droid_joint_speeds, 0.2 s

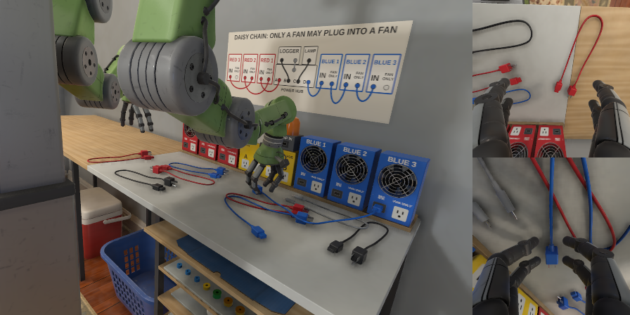R joints -12 -14 67 45 151 113 -4, 509 -69 34, 6 16 -99, -94 35 0, 36, tips 19 -26 146, 18 26 146, -18 26 146, -18 -26 147. L joints 44 -28 83 63 121 151 -16, 365 455 155, 9 0 -100, 0 100 0, 126, tips 18 74 147, 18 -74 147, -18 -74 147, -18 74 147. Torso joints 739. Base. Camera -193 -529 344, 75 62 -26, 65 -75 9

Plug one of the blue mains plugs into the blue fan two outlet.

[0.00, 0.04, -0.12, -0.02, 0.07, -0.13, 0.06, 0.71, 0.000, 0.000, 0.000, 0.000, 0.000, 0.000, 0.000, 0.000, 0.000, 0.000, 0.000, 0.000, 0.00, 0.00, 0.00, 0.00, 0.00, 0.00, 0.00, 0.00, 0.000, 0.000, 0.000, 0.000, 0.000, 0.000, 0.000, 0.000, 0.000, 0.000, 0.000, 0.000, 0.000, 0.000, 0.000, 0.00]
